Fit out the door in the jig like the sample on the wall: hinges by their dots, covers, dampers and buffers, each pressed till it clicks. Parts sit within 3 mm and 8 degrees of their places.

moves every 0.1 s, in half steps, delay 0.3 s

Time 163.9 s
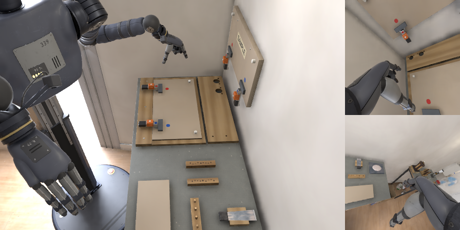C546 R445621318500600500577500437096t515488623i521606624m504606625r487607622l472604602e361606298 L501683521500600500407500463071t515512623i515395624m506457574r490459566l479461559e401654524

hold
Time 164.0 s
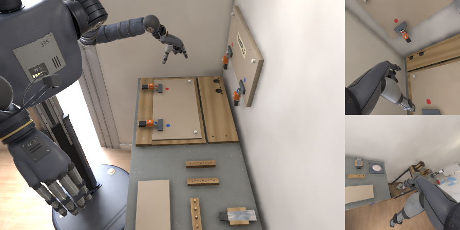C546 R445621318500600500577500437096t515488623i521606624m504606625r487607622l472604602e361606298 L501683521500600500407500463071t515512623i515395624m506457574r490459566l479461559e401654524

done
